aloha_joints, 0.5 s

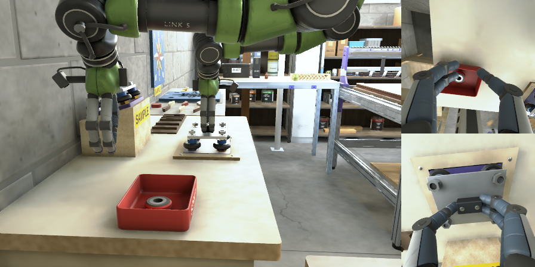R joints -28 16 70 -37 -93 -80, 525 -57 71, -1 3 -100, -31 95 3, 37, tips 0 -25 144, 12 29 146, -12 29 146. L joints 25 19 75 40 -94 90, 562 367 125, 0 0 -100, 38 -93 0, 32, tips 0 25 145, 12 -25 146, -12 -25 147. Torso joints 829. Base. Camera 176 871 291, 36 -90 -24, -93 -37 0
[0.437, 0.324, 1.306, 0.704, -1.648, 1.568, 0.26, 0.000, 0.025, 0.145, 0.012, -0.025, 0.146, -0.012, -0.025, 0.147, -0.485, 0.277, 1.220, -0.653, -1.616, -1.389, 0.29, 0.000, -0.025, 0.144, 0.012, 0.029, 0.146, -0.012, 0.029, 0.146, 0.829, 0.000, 0.000, 0.000]

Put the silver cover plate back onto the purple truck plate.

[0.436, 0.324, 1.305, 0.704, -1.647, 1.568, 0.26, 0.000, 0.025, 0.145, 0.012, -0.025, 0.146, -0.012, -0.025, 0.146, -0.483, 0.282, 1.199, -0.653, -1.602, -1.381, 0.18, 0.000, 0.001, 0.134, 0.012, 0.005, 0.139, -0.012, 0.004, 0.138, 0.829, 0.000, 0.000, 0.000]
